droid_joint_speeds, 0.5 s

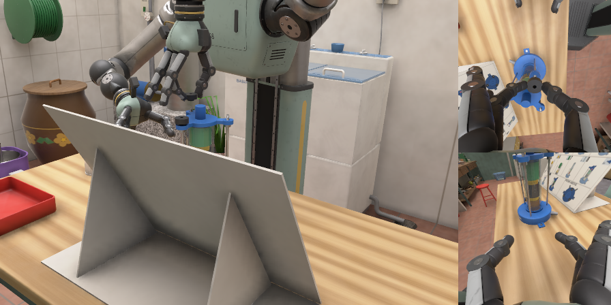R joints 35 38 -53 117 -43 -1 140, 433 92 95, 6 94 -35, 100 -6 0, 70, tips 0 -45 145, 23 101 130, 0 43 147, -23 102 129. L joints -35 135 52 125 -73 32 161, 430 245 231, -1 0 -100, -100 2 1, 21, tips 0 20 144, 23 -89 140, 0 -19 146, -23 -81 144. Torso joints 647. Camera 969 977 438, -62 -70 -35, -75 66 2

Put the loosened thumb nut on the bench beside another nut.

[0.00, 0.00, 0.00, -0.01, 0.00, 0.00, -0.01, 0.44, 0.000, 0.000, 0.000, 0.000, 0.000, 0.000, 0.000, 0.000, 0.000, 0.000, 0.000, 0.000, 0.48, -0.05, -0.58, -0.17, 0.00, 0.17, -0.75, 0.95, 0.000, 0.000, 0.000, 0.000, 0.000, 0.000, 0.000, 0.000, 0.000, 0.000, 0.003, 0.001, 0.002]
